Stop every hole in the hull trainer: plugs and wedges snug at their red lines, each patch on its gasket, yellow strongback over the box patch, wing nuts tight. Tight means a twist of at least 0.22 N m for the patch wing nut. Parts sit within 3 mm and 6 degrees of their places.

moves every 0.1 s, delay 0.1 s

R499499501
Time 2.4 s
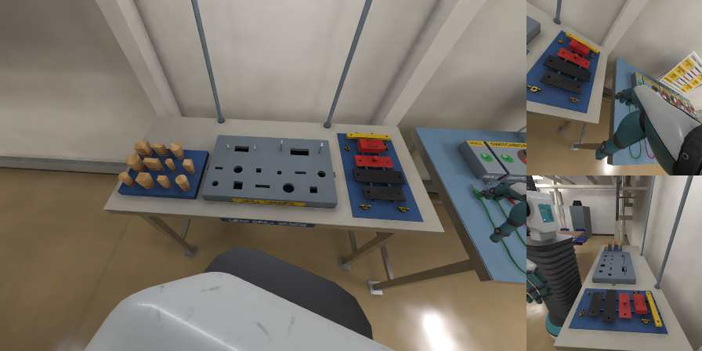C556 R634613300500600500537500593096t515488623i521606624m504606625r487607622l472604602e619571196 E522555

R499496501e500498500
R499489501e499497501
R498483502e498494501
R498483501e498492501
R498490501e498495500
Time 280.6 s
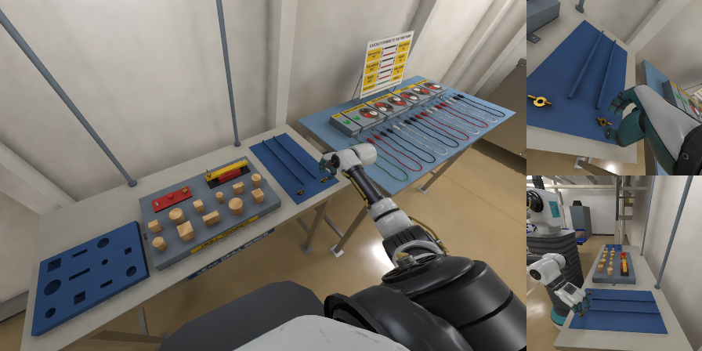C549 R565662394500600500466500594029t515524624i524569626m506569625r490540566l479539560e581613291 E477549

R499504500
R499509502
R500508502
hold
hold
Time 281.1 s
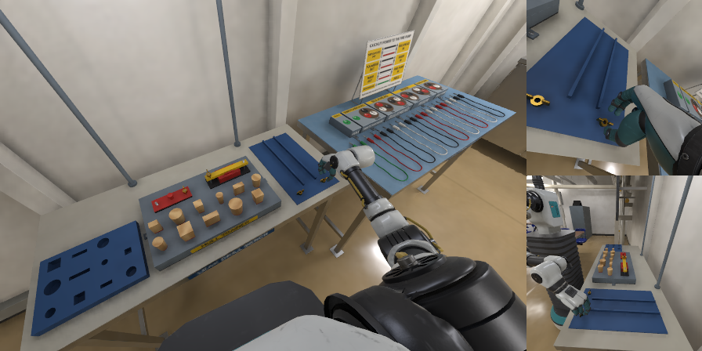C549 R566665395500600500466500594029t515524624i524569626m506569625r490540566l479539560e579614292 E477549

R499498498
hold
R499497499500497500500
R499496499500493500500
R499497498501491500500
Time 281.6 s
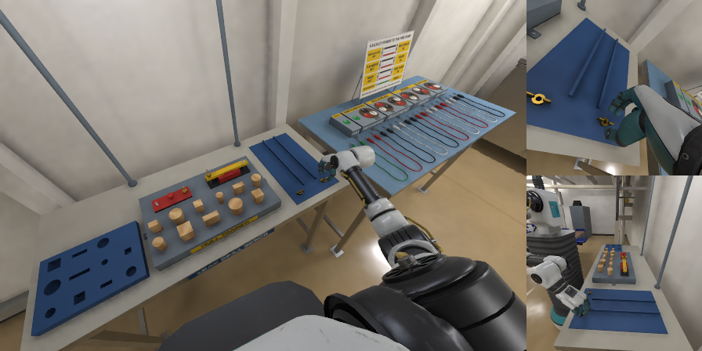C549 R565665394500600500462500593029t515524624i524569626m506569625r490540566l479539560e580613293 E477549

R499498498501491500500
R498499498500494500500
hold
hold
hold
R500505499500499500500
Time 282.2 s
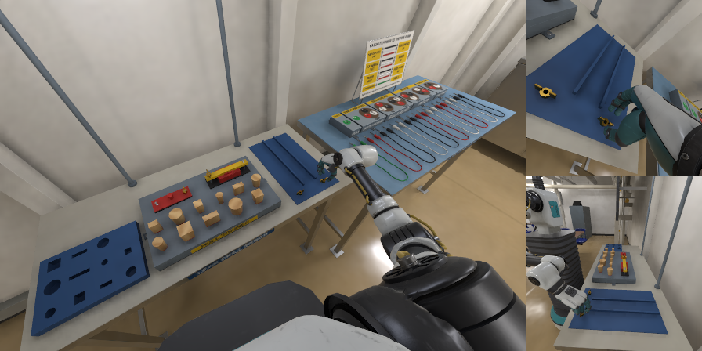C549 R565665394500600500454500589029t515524624i524569626m506569625r490540566l479539560e581612293 E477549

R500511499
R499515499
R499514499
R499508499
R499502499
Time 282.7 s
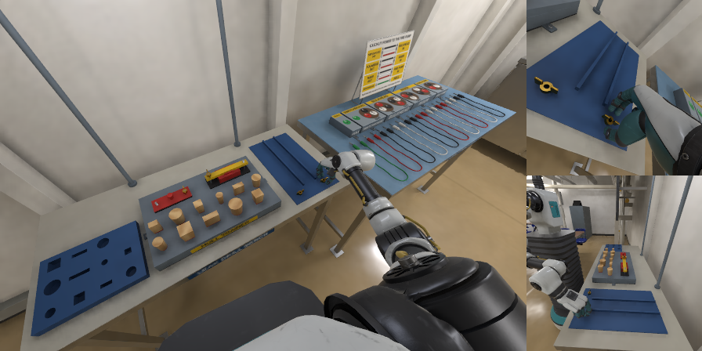C549 R565671394500600500454500589029t515524624i524569625m506569625r490540566l479539560e578614294 E477549

hold
hold
Rt500504500i500495500m500495500
hold
Rt500504500i500494500m500495500
Rt500504500i500494500m500495500
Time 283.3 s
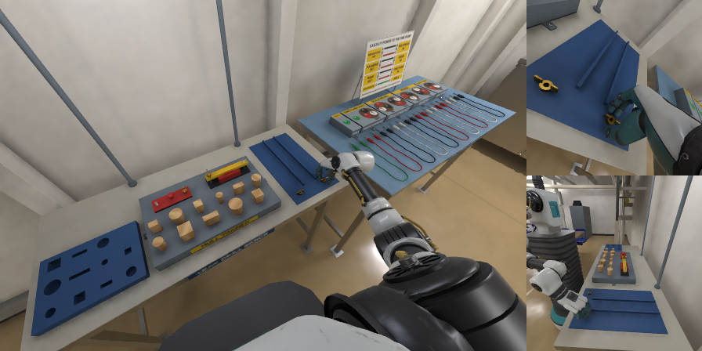C549 R565671394500600500454500589022t515528624i524565626m506565625r490540566l479539560e578614294 E477549

Rt500504500i500494500m500495500
Rt500504500i500494500m500495500
Rt500504500i500494500m500495500
Rt500499500i499497500m500495500
Rt500502499i499497499m500499499
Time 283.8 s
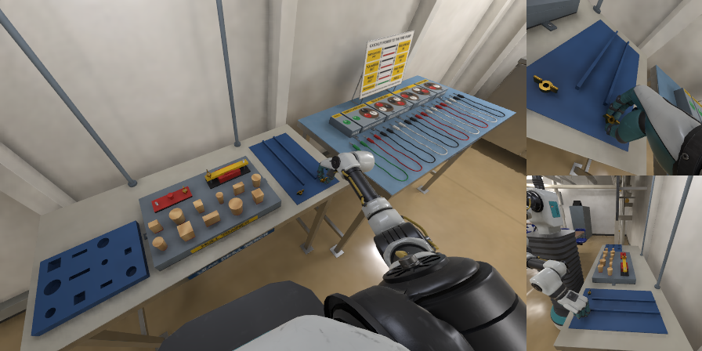C549 R565671395500600500454499589012t515531625i525558626m506558626r490540566l479539560e578614294 E477549

Rt501508498i499495498m500498498r500500499l500501499
Rt501513497i499494498m500497498r500500497l500500497
Rt501513497i499494498m500496498l501500497
Ri498493498m500495498r500500497l501500497
Rr500500497l501501497
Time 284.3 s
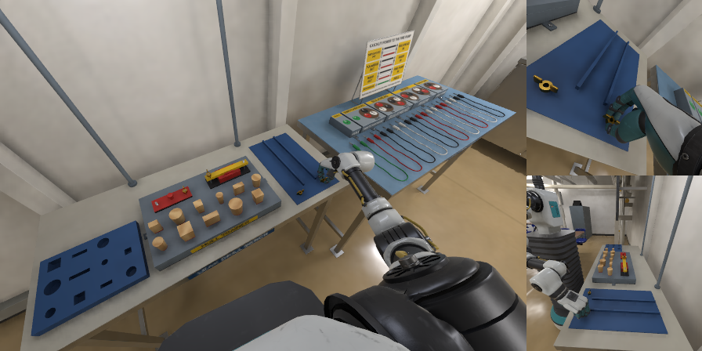C549 R565671394500600500454500589010t515532624i524557626m506558625r490540563l479539557e578614294 E477549

Rr500500497
Rr500500497l500500498
Rr500500497l500500498
hold
hold
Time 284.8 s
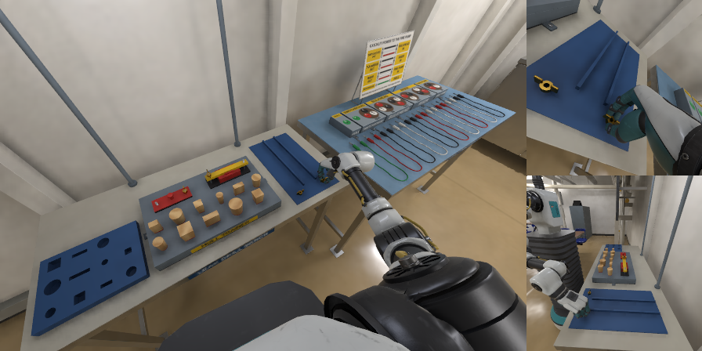C549 R565671394500600500454500589010t514532624i524557626m506557625r490540559l479540553e578614294 E477549

R500486499t502512496r500501498l500501499
R500470499
R499451500
R496443499i499492497r499501499l500501499
R483442501
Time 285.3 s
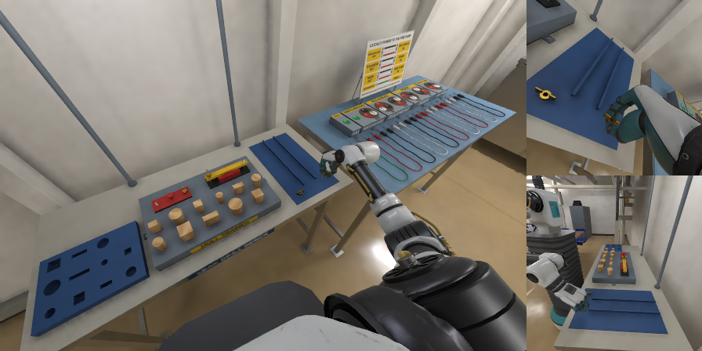C549 R565655394500600500454500589010t515532624i524557626m506557625r490541557l479541552e585608293 E477549

R466452502500501500500
R449468504500502500500r500502499
R439482506500503500500
R435491507500504500500
R435494507500505500500
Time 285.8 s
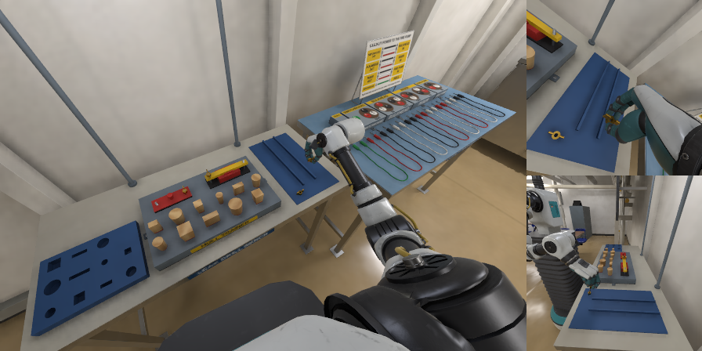C549 R540640397500600501457499590010t515532624i524557626m506557625r490543556l478542551e566615300 E477549

R435495506500505500500
R436494505500505500500
R435494505500505500500
R435494505500505500500
R435495505501505500500
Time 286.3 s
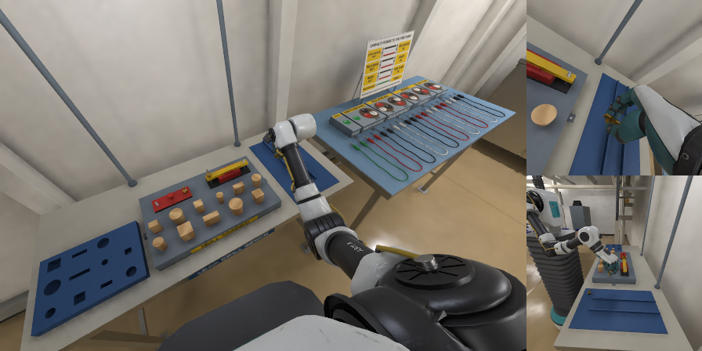C549 R507638400499600500466500594010t515532624i525557626m506557625r490543556l478542551e531618305 E477549

R436495505501504499500
R440495505501503499500
R446497505501502500500
R462504503
R479509500
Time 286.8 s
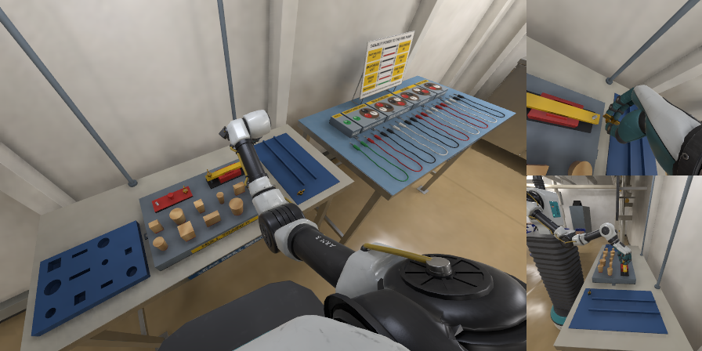C549 R479638403500600501471499596010t515532624i525557626m506557625r490543556l478542551e508610306 E477549

R492507499
hold
hold
hold
hold
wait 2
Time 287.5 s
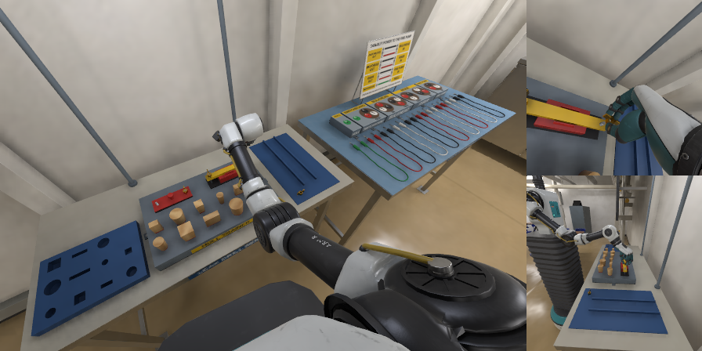C549 R477640403500600501471499596010t515532624i525557626m506557625r490543556l478542551e507609305 E477549

R501498498
hold
R500499498
hold
hold
hold
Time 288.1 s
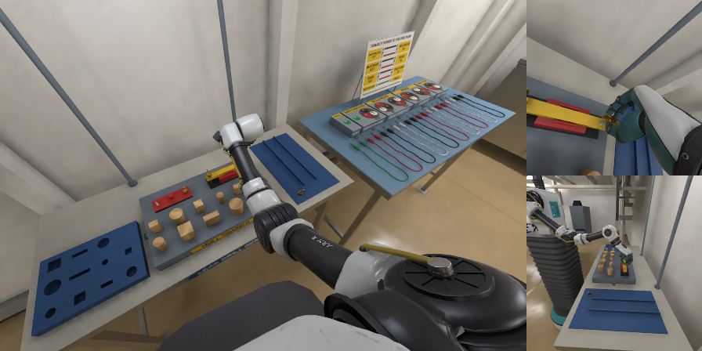C549 R477641403500600501471499596010t515532624i525557626m506557625r490543556l478542551e507610305 E477549

R500504499500501501500
R501510500500501503500
R501512500
R500509499
R499505498
R499503498
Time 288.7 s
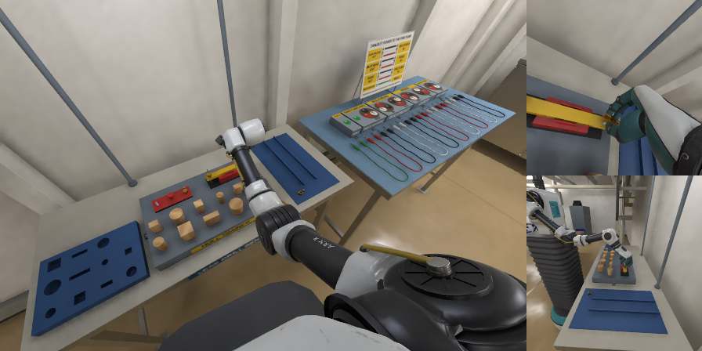C549 R478646403497600501472498596010t515532624i525557626m506557625r490543556l478542551e509611304 E477549

R499502499
R499502499
R500501499
hold
hold
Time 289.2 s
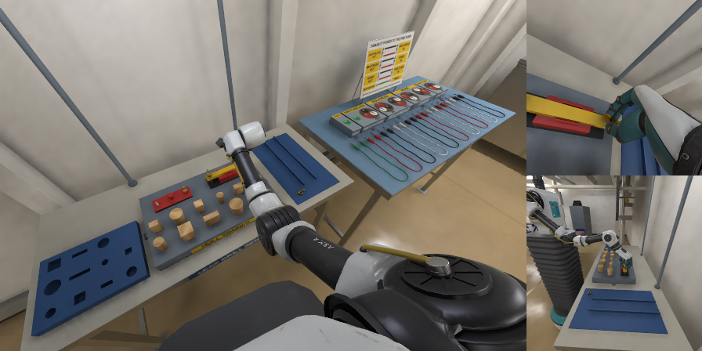C549 R478648403497600501472498596010t515532624i525557626m506557625r490543556l478542551e509611304 E477549

hold
R499500498
R499502498
R499503498
R500502499
R500501499
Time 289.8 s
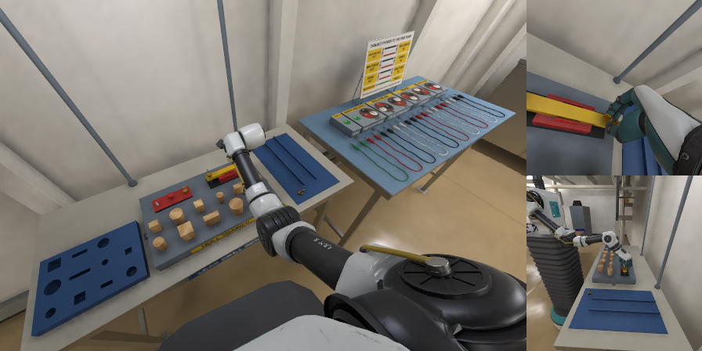C549 R477649403497600501472498596010t515532624i524557626m506557625r490543556l478542551e509612304 E477549

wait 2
Rt501506499i499496499m500498499
Rt500501500i500500501m500500501
Rt500498500i500502500m500502500
Rt500496500i500504500m500504500
Rt500491500i499510499m500511500r500499502l500499501
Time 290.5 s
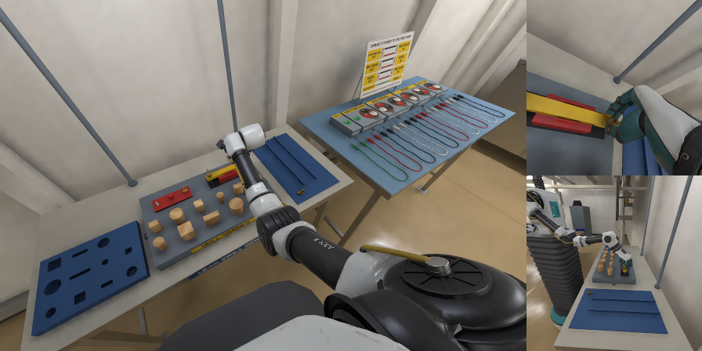C549 R478649403497600501472498596015t515530624i525559626m506559625r490543556l478542551e509612304 E477549

Ri499512499m500510500r500496503l501497503
Rt500498500i499508499m500506500r500499505l500498505
Ri500502500r500499504l500499503
R499498498r500501505l500500502
Rl501500502
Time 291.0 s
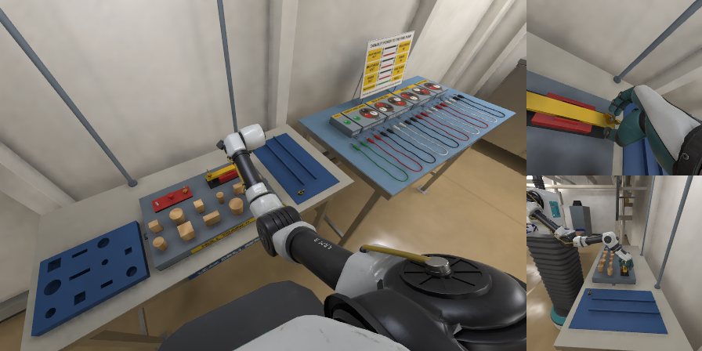C549 R478650403497600501472498596029t515524624i524569626m506569625r490541562l478539556e509612304 E477549

Rr500500503
Rl500500502
Rr500499501l500500502
R500496498r500499501
R503486497
R509475495r500500501l500500501
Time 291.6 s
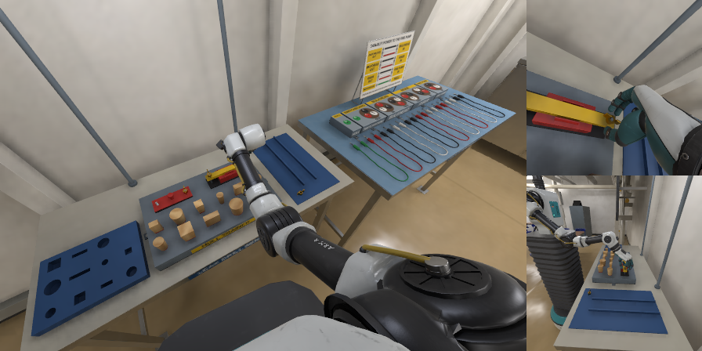C549 R478648403497600501472498596029t515525624i524569626m506569625r490540566l479539559e509612304 E477549

R527476487500498499500
R544485479500495499500
R556493474499492499500
R559496473499490499500
R560498473499489499500
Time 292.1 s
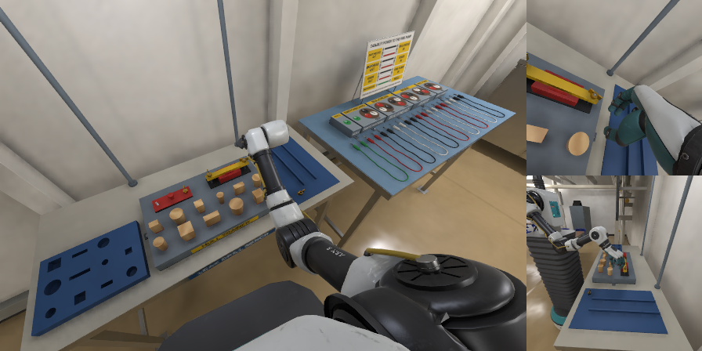C549 R500641393498600501462499593029t515525624i524569626m506569625r490540566l478539560e527622299 E477549

R559498473499489499500
R559499473500489499500
R558502473500490499500
R555512474499492500500
R547525477499495500500
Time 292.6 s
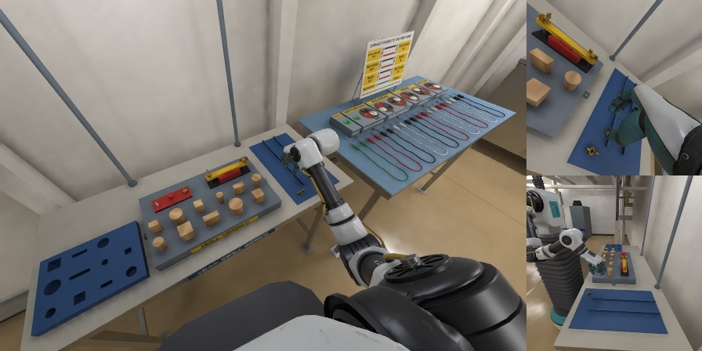C549 R530643380500600501447499585029t515525624i524569626m506569625r490540566l478539560e568622289 E477549

R529539485499497500500
R512546493
R502542498
R499530500
R499515500
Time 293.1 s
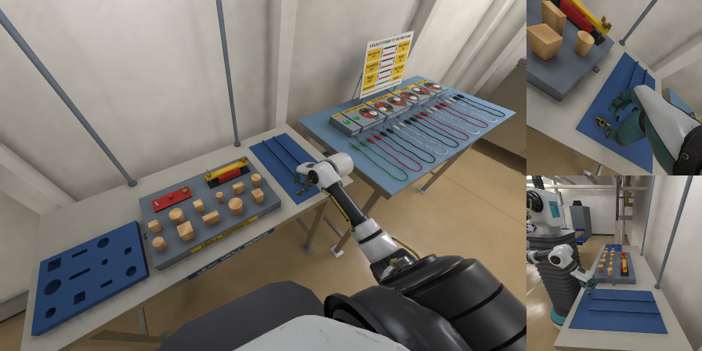C549 R538663377500600500444500583029t515525624i524569626m506569625r490540566l478539560e574623281 E477549

hold
hold
hold
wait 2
R499499500
R499499501
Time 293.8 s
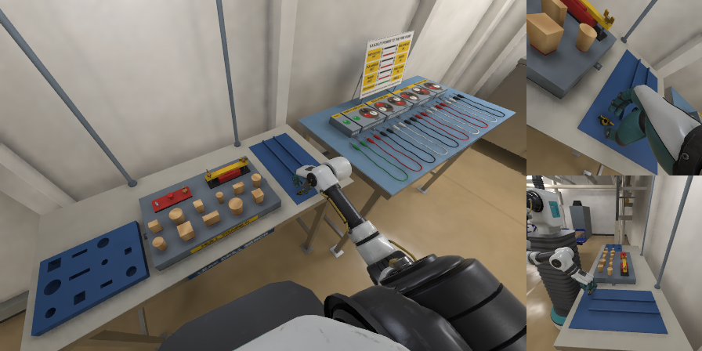C549 R538665377500600500445500583029t515525624i524569626m506569625r490540566l478539560e573623281 E477549

hold
hold
hold
R498504499500502500500
R498511500500504500500
R498515500
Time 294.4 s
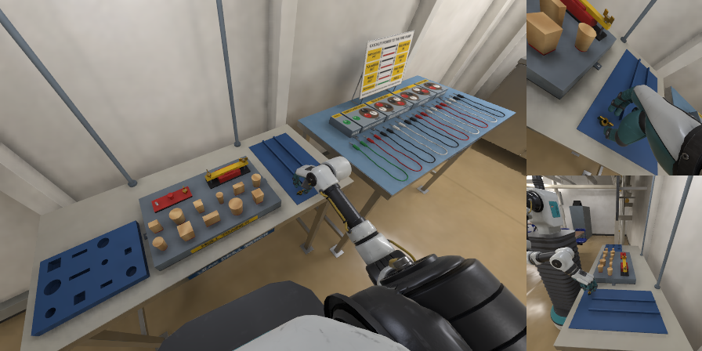C549 R537666377500600500446500584029t515525624i524569626m506569625r490540566l478539560e571624281 E477549

R499515499
R499509499
hold
hold
Rt500505500i500494500m500495500
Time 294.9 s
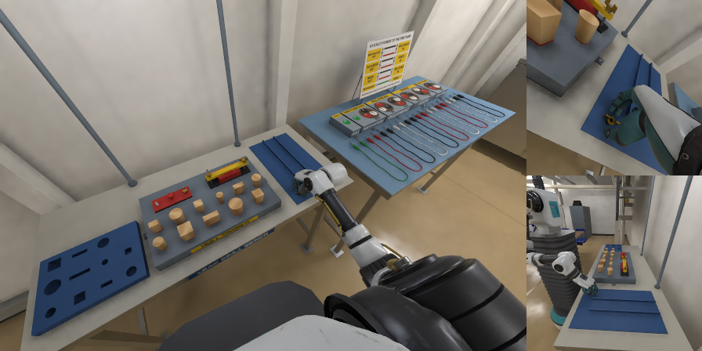C549 R537671377500600500448500585029t515525624i524568626m506569625r490540566l478539560e569625280 E477549

R500499499
Rt500505500i500494500m500495500
Rt500505500i500494500m500495500
Ri500494500m500495500
Rt500505500i500493500m500495500
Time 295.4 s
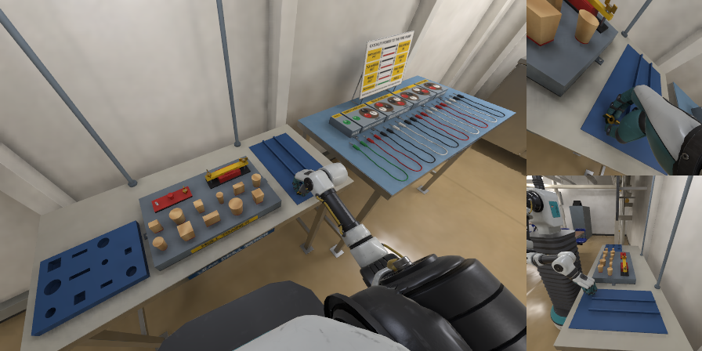C549 R537671377500600500447500585014t515532625i524560626m506560625r490540566l478539560e570625280 E477549

Rt500501500i500498499m500495500
Rt500502500i499497499m500499500
R499500499t501507498i499495498m500498498r500500499l501500499
R498493500t501511497i499493498m500497498r500500497l501500497
R497480501t502514496i499492498m500495498
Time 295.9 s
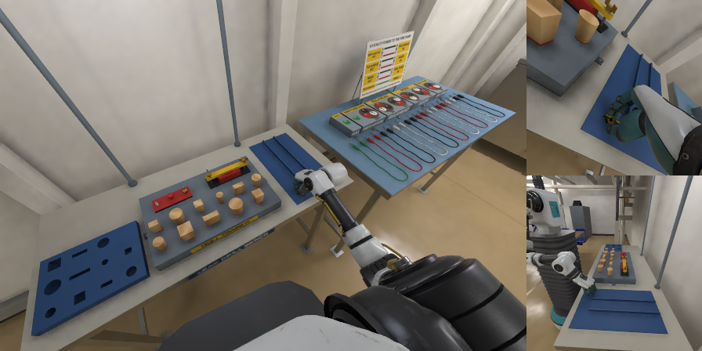C549 R537671377500600499448500585011t515532625i524558626m506559625r490540565l479539558e570625280 E477549

R490468506501505500500t502513496r500500497l501500497
R480463512500513500500m499494497r500500497
R474465517500521500500r500500497l500500498
R473471518500525499500r500500497l500500498
R475477516500527499500
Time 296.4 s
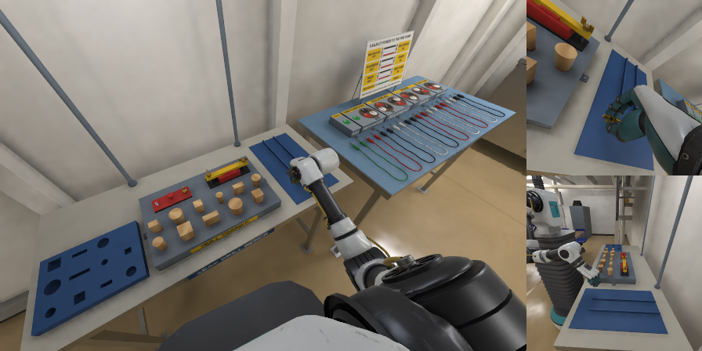C549 R528655384500600500471500596009t514534624i525558626m506558625r490540560l479539554e555628286 E477549

R477480515500528500500i497491497r500501497l500501498
R478481514500529500500
R478481514500528499500
R477481514500527499500m500496499r499501498l500501499
R476480515501525499500
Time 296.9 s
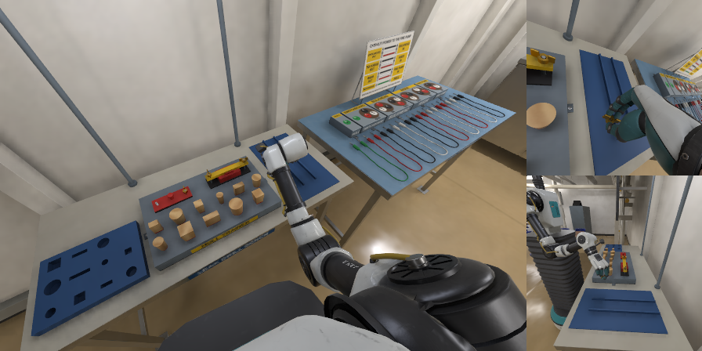C549 R517646391499600499520501598009t514534624i524558626m506558625r490541557l479540552e529625294 E477549

R478481514501520499500
R480482512500513499500r500502499l500501499
R486487507500507500500
R493493503
hold
